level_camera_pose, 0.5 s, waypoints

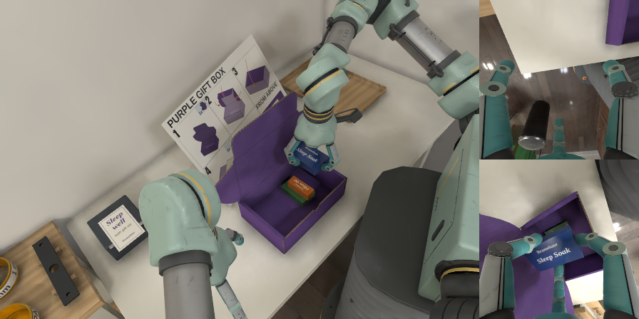R 94 638 524, -3 100 6, -30 4 -95, 60, tips 0 -39 147, 32 18 146, -33 19 146. L -112 562 208, 0 100 0, 45 0 89, 142, tips 0 82 147, 71 -41 147, -71 -41 147. Base. Camera 798, -10 76 64, 99 13 0
R523660381497600506470504405060t500500500i500500500m500500500 L472640302500600500545500589142t500500500i500500500m500500500 B500500500

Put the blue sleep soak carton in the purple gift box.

R501668367496600505470504405045t500509498i492494498m510493497
